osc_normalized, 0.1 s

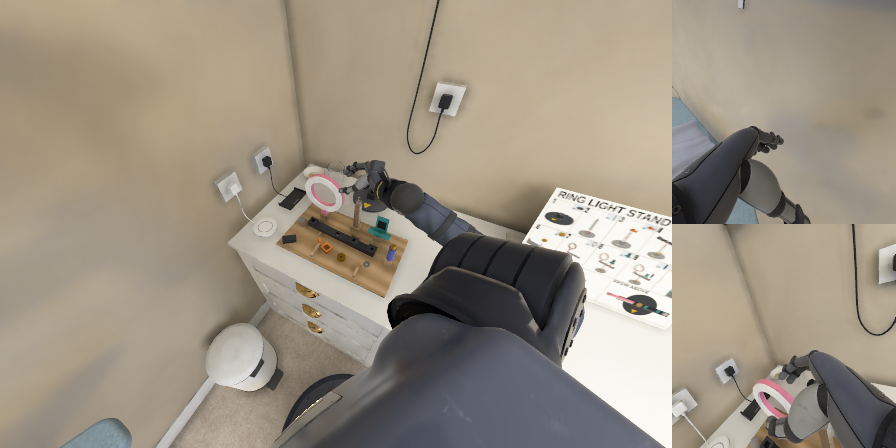R 483 -428 282, 75 35 -56, 53 -83 19, 54, tips 15 13 124, 23 80 126, 6 83 125, -10 40 66, -21 39 59. L 428 501 429, 76 -21 -62, -26 -96 0, 96, tips 15 12 123, 21 -106 124, 4 -106 125, -13 -107 122, -28 -104 102. Base. Head -42 49. Camera 108 -52 705, 48 -43 -76, -67 -74 0

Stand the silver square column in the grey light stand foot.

[0.033, -0.116, -0.023, 0.002, 0.075, -0.040, 0.24, 0.000, 0.012, 0.000, 0.000, 0.015, 0.000, 0.000, -0.017, 0.000, 0.000, 0.000, 0.000, 0.000, 0.000, 0.000, 0.000, 0.000, 0.000, 0.000, 0.000, 0.000, -1.00, 0.000, 0.000, 0.000, 0.000, 0.000, 0.000, 0.000, 0.000, 0.000, 0.000, 0.000, 0.000, 0.000, 0.000, 0.000, 0.000, 0.000, 0.000, 0.000, 0.000]
